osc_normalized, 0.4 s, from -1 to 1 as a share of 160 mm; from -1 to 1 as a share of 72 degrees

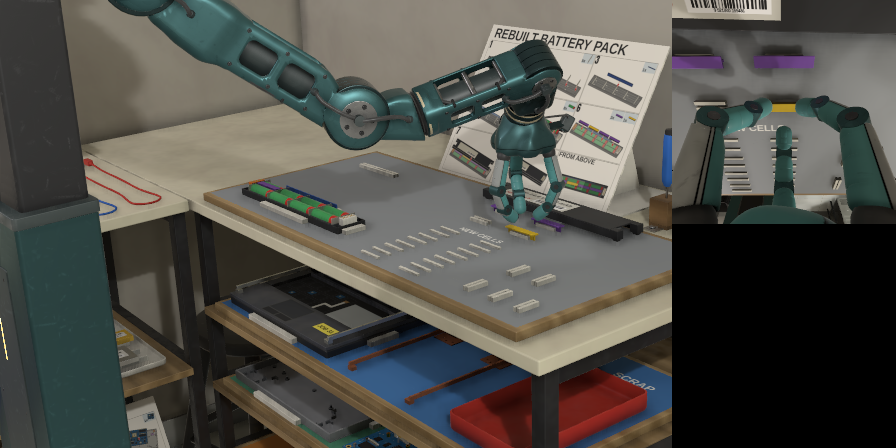R 589 -176 58, 0 0 -100, -52 -86 0, 29, tips 0 -23 153, 20 11 152, -20 11 153. Base. Camera -549 -1343 594, 53 79 -32, 81 -58 -6

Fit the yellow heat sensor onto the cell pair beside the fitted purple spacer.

[0.002, -0.002, -0.103, 0.000, 0.000, 0.000, 0.60, 0.000, 0.000, 0.000, 0.000, 0.000, 0.000, 0.000, 0.000, 0.000, 0.000, 0.000, 0.000]
